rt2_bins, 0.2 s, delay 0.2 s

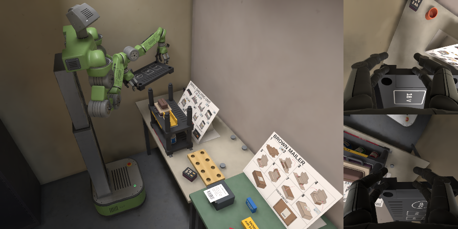R 285 116 1097, 25 12 -96, -47 88 -1, 54, tips 19 -35 146, 18 35 146, -18 36 147, -18 -36 147. L 614 401 1107, 0 0 -100, 47 -89 0, 55, tips 18 36 147, 18 -35 147, -18 -36 147, -18 35 147. Base. Camera 82 -1423 2022, 24 75 -62, 94 -33 -3

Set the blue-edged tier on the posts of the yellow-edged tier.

0 128 128 128 128 128 128 145 128 128 128 128 128 128 128 128 128 128 128 128 128 128 128 128 128 128 143 128 128 128 128 128 128 128 128 128 128 128 128 127 127 128
